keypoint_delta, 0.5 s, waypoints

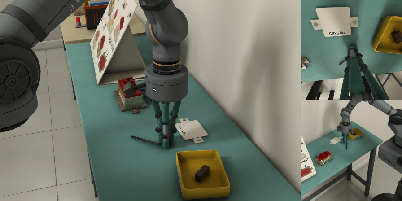R 26 536 748, -1 100 0, 83 1 -56, 10. Base. Camera 550, -1 49 87, 100 2 0

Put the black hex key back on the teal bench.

R500502500488499508513499491 B500500500
